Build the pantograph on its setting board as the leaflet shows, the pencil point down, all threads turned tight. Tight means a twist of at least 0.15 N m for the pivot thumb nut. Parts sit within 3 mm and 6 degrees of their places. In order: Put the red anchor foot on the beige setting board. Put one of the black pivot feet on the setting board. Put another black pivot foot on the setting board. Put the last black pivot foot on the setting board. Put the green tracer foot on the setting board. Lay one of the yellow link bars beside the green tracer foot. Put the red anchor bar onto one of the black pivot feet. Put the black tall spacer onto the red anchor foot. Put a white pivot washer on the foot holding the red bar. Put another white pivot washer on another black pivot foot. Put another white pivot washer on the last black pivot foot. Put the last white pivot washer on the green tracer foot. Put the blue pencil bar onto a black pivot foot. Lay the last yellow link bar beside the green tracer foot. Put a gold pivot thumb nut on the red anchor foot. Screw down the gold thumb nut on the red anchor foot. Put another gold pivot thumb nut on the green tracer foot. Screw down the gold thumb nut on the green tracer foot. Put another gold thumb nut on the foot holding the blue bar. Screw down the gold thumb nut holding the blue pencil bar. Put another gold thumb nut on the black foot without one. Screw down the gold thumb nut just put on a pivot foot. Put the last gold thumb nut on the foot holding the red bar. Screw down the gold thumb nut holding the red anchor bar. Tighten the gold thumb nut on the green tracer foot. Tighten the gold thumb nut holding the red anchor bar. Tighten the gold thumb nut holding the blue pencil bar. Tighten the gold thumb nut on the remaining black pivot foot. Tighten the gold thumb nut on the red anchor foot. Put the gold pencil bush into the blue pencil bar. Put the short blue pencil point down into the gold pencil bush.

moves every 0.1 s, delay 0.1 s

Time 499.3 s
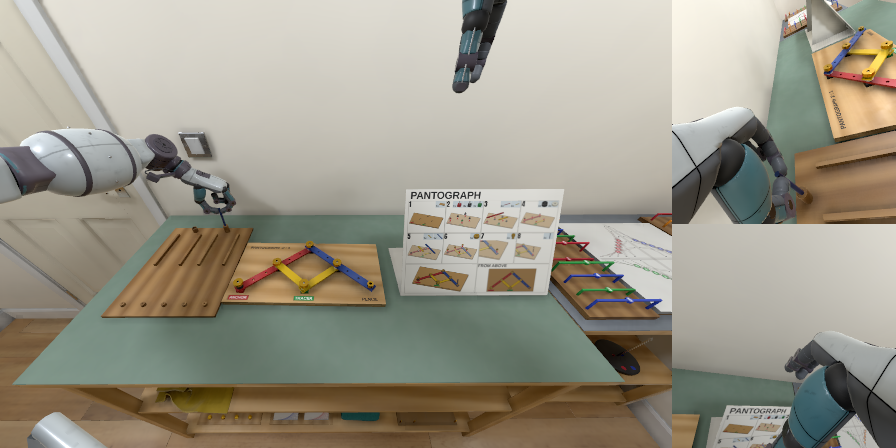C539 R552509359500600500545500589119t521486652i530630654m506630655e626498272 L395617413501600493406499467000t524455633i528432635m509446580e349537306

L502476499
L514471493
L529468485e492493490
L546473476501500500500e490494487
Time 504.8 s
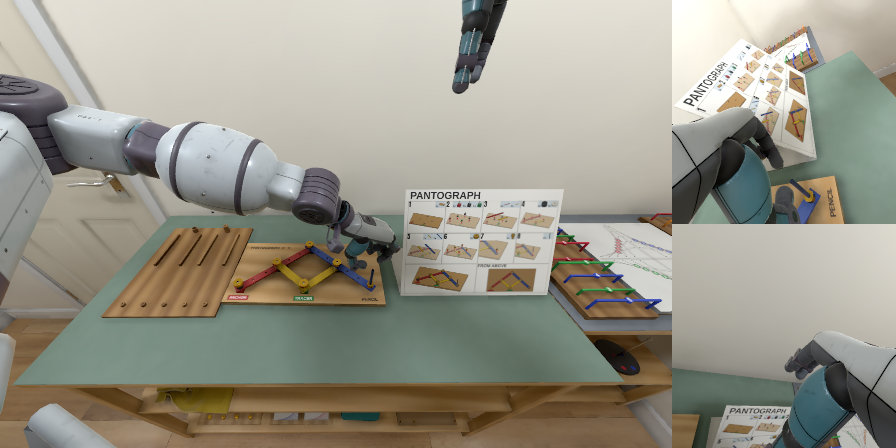C539 R552509359500600500545500589119t521486652i530630654m506630655e626498272 L519605345504600502406504468018t524469634i526416635m509445586e381519332

L464465490499500503500m500501506
L472474492499500503500
L485484496
hold
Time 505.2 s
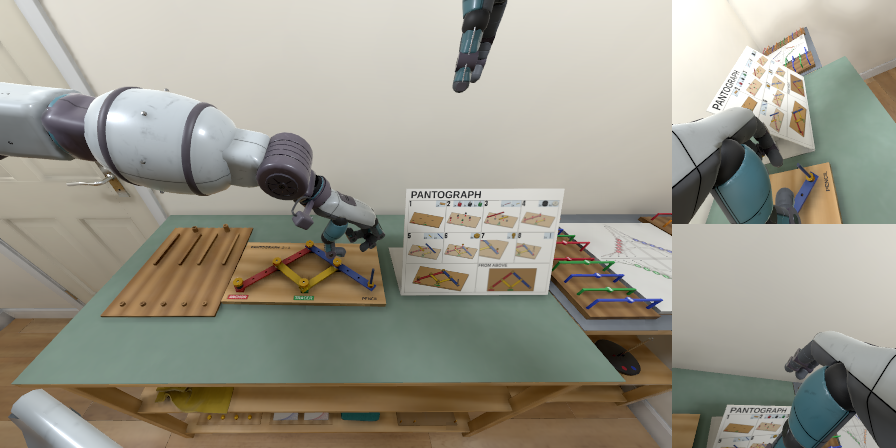C539 R552508359500600500545500589119t521486652i530630654m506630655e626498272 L507591342501600502406502467018t524469633i526415635m509446593e369515323

hold
hold
hold
hold
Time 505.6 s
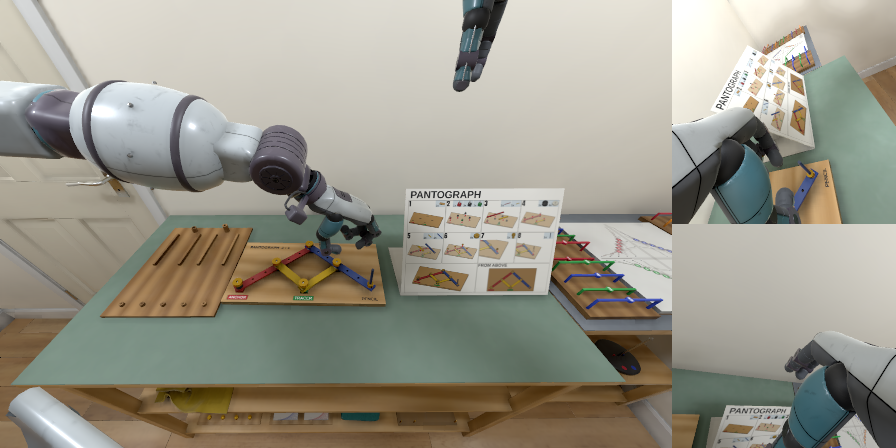C539 R552509359500600500545500589119t521486652i530630654m506630655e626498272 L506591341500600502406500467018t524469633i526415635m509446593e369515323

hold
hold
hold
hold
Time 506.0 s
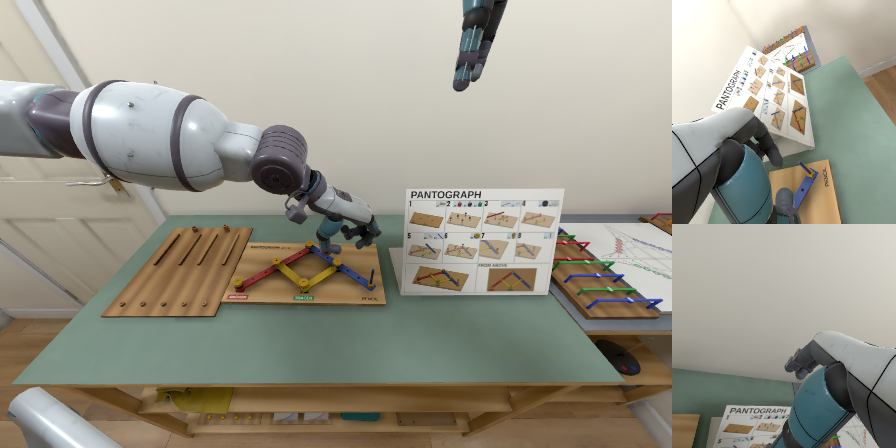C539 R552508359500600500545500589119t521486652i530630654m506630655e626498272 L506591341500600502406500467018t524469633i526415635m509446593e369515323

hold
hold
hold
hold
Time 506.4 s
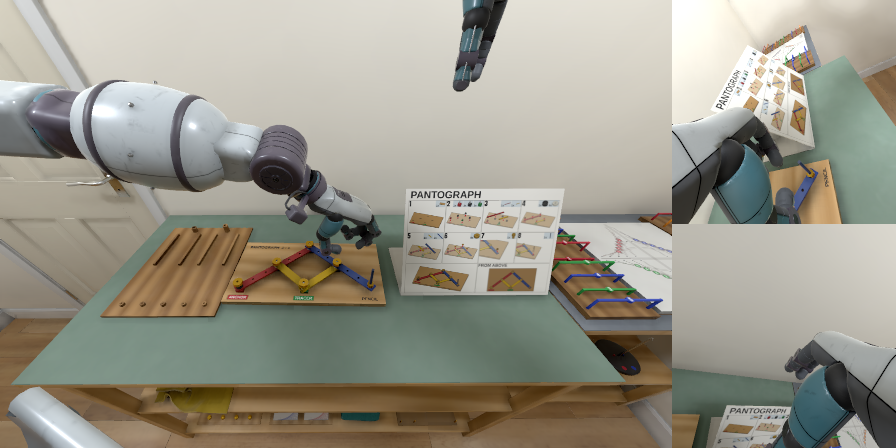C539 R552508359500600500545500589119t521486652i530630654m506630655e626498272 L506591341500600502406500467018t524469633i526415635m509446593e369515323

hold
hold
hold
hold
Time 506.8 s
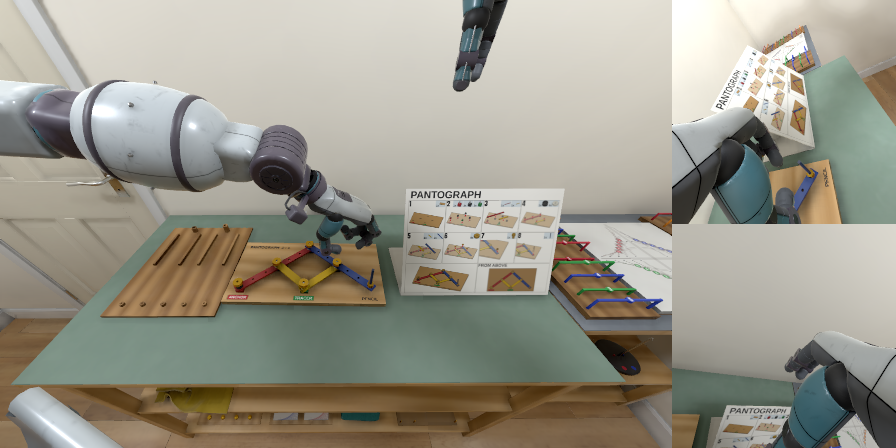C539 R552508359500600500545500589119t521486652i530630654m506630655e626498272 L506591341500600502406500467018t524469633i526415635m509446593e369515323

done
